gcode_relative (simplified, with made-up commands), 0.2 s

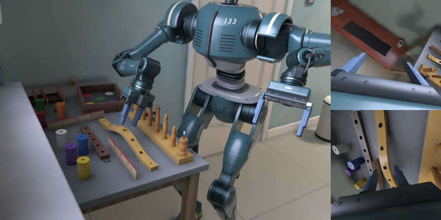R 497 -94 82, 40 -10 -91, -88 24 -41, 43. L 404 391 205, 63 6 -78, 9 -100 -1, 110. Base. Camera 1214 630 586, -72 -56 -41, -63 77 5

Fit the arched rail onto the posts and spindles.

T1 G91 G1 X7.1 Y-1.2 Z-17.8 A-0.2 B0.1 C-0.8 S43.3
